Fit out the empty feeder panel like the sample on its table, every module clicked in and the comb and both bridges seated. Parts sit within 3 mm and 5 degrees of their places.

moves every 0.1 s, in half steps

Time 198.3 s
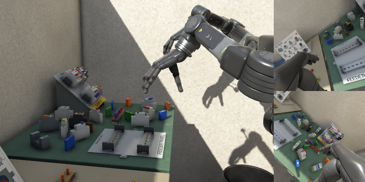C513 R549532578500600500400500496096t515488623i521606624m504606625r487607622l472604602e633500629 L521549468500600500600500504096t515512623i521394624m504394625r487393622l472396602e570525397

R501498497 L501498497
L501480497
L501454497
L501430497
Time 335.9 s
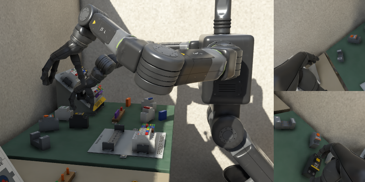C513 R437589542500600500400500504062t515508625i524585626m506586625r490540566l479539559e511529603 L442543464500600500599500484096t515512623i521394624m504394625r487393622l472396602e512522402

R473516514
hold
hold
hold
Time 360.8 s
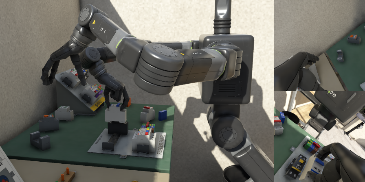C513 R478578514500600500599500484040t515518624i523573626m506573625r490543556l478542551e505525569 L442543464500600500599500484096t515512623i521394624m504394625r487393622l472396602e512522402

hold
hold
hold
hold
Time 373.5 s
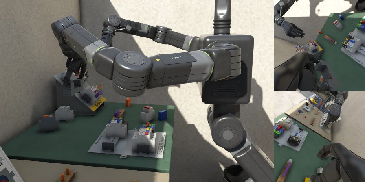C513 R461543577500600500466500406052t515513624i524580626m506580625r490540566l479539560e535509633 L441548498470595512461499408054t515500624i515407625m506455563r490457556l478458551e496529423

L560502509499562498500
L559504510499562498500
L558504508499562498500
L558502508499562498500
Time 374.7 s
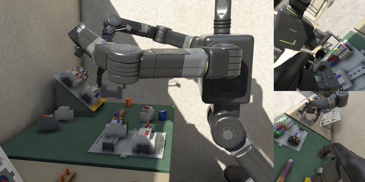C513 R461543577500600500466500406052t515513624i524580626m506580625r490540566l479539560e535509633 L476555504503595530401499513054t515500624i515407625m506455563r490457556l478458551e491524435

L513560501500514500500e500520500
L504566498e501532497
L501566497500500500500e503532497
L501566497e505534496
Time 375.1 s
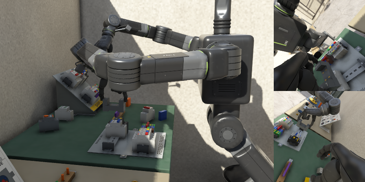C513 R461542577500600500466500406052t515513624i524580626m506580625r490540566l479539560e535509633 L477569505505595530401500516054t515500624i515407625m506455563r490457556l478458551e491529435

L501564497e504532498
L501564497e504532498
L502556499e503526501
L502534499
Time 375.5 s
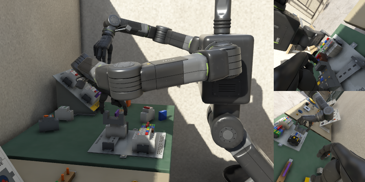C513 R461543577500600500466500406052t515513624i524580626m506580625r490540566l479539560e535509633 L477582504505595530401500516054t515500624i515407625m506455563r490457556l478458551e492535434

L502510499
hold
hold
hold
L500500500500498500500t503463497i502535497m500500501r500500501
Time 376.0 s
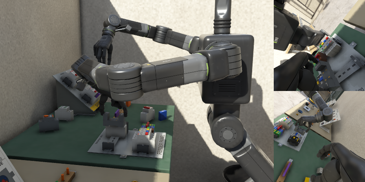C513 R461543577500600500466500406052t515513624i524580626m506580625r490540566l479539560e535509633 L477583504504595530401499516054t515500624i515407625m506455563r490457556l478458551e492536434

L500506500500494500500t504451492i503548492
L502528499t504450491i504549491
L502548499m500500499
L502560499r500500499
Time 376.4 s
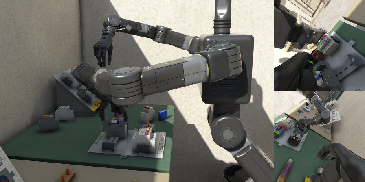C513 R461543577500600500466500406052t515513624i524580626m506580625r490540566l479539560e535509633 L477590505504595530401500513052t517498625i514406625m506455563r490457557l478458551e492539434

L502560499i505550491
L502544499e501516506
L503526503e500506504
L502520504
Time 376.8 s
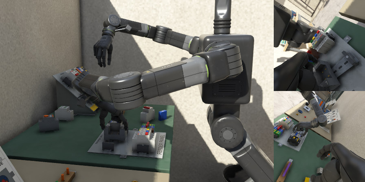C513 R462543577500600500466500406052t515513624i524580626m506580625r490540566l479539560e535509633 L477598505503595530401499513052t517496625i514405624m506455563r490457556l478459551e493543435

L502530504t501454491i506552491
L502538506t502453490i505552491
L503544507
hold
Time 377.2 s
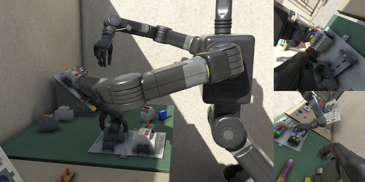C513 R462543577500600500467500406052t515513624i524580626m506580625r490540566l479539560e535509632 L476601505503595531401499514052t510497624i512405623m506455563r490457556l478459551e493544436

L507530506
Lt507453491i507551493
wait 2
L507518506t507460494i507544496
L505510502500500500500t507465496i506539498
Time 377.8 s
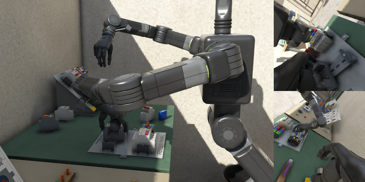C513 R462543577500600500466500406052t515513624i524580626m506580625r490540566l479539560e535509632 L476601505503595531401499514052t510497624i513405623m506455563r490457556l478459551e493544436

L503500501t506469498i505535500
L501492497t504471498i503532500
L501492497t503473499i502530500
Lt502474499i501529500
